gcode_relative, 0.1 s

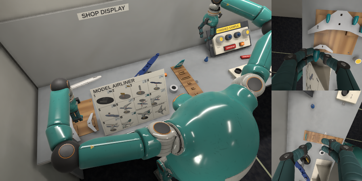R 434 -370 310, -1 0 -100, -99 -10 1, 25, tips 0 -22 146, 12 20 146, -12 20 147. L 388 496 176, -6 1 -100, 99 -14 -6, 12, tips 0 14 145, 12 -15 147, -12 -15 146. Base. Camera -129 414 930, 54 -27 -80, -49 -87 -3

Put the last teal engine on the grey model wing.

T1 G91 G1 X0.0 Y0.0 Z0.0 A0.0 B0.0 C0.0 S25.9
T2 G91 G1 X1.8 Y18.2 Z-14.3 A0.0 B0.0 C0.0 S0.0
